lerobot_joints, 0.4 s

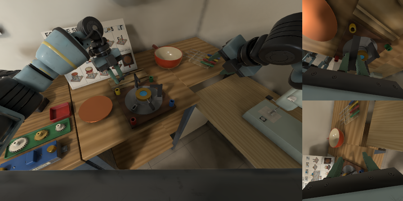R joints 103 60 -70 124 60 -79 106, 533 -253 240, 69 9 -72, -46 -71 -53, 59. L joints 95 24 -59 67 -91 103 86, 573 143 139, -17 -32 -93, 70 -70 11, 21. Torso joints 462. Base. Camera 155 -1 494, 63 0 -77, -1 -100 0
{"right_j1.pos": 103.3, "right_j2.pos": 60.1, "right_j3.pos": -69.5, "right_j4.pos": 124.2, "right_j5.pos": 59.8, "right_j6.pos": -78.9, "right_j7.pos": 105.9, "right_grip.pos": 54, "left_j1.pos": 94.7, "left_j2.pos": 23.8, "left_j3.pos": -58.9, "left_j4.pos": 67.1, "left_j5.pos": -91.4, "left_j6.pos": 102.8, "left_j7.pos": 85.7, "left_grip.pos": 19, "t1.pos": 462.2, "forward.pos": 0.0, "left.pos": 0.0, "turn_left.pos": 0.0}

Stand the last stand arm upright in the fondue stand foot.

{"right_j1.pos": 103.4, "right_j2.pos": 60.2, "right_j3.pos": -69.5, "right_j4.pos": 124.3, "right_j5.pos": 59.8, "right_j6.pos": -79.0, "right_j7.pos": 106.0, "right_grip.pos": 54, "left_j1.pos": 90.0, "left_j2.pos": 24.8, "left_j3.pos": -54.1, "left_j4.pos": 68.0, "left_j5.pos": -78.7, "left_j6.pos": 102.7, "left_j7.pos": 93.1, "left_grip.pos": 12, "t1.pos": 462.1, "forward.pos": 0.2, "left.pos": -0.2, "turn_left.pos": 0.0}
